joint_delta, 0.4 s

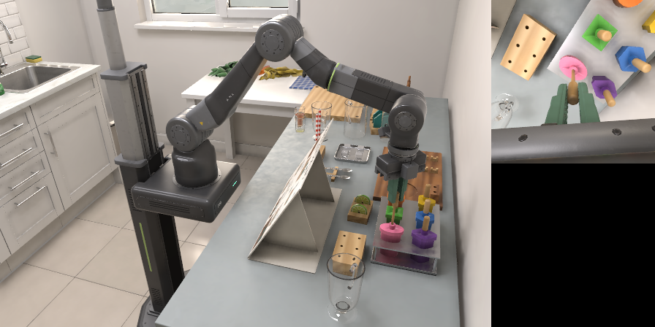R joints 5 52 52 0 75 45, 700 -116 1048, 0 0 -100, 76 65 0, 13. Torso joints 532. Base. Camera 705 -1079 1685, -34 80 -50, 93 36 -6

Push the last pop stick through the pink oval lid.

R500526524500450500487 B500500500
